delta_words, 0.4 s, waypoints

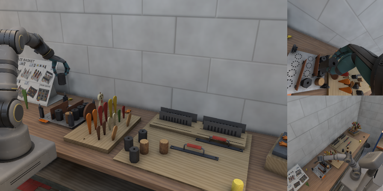R -456 381 1254, 0 100 -1, 84 0 54, 33, tips 13 15 105, 18 61 105, 3 62 105. Base. Camera 657, 0 38 93, 100 -1 0

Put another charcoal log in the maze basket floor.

R left 4 down 128 near 2 ccw 1 tipleft 1 close 15t501513498i500492498m500496499
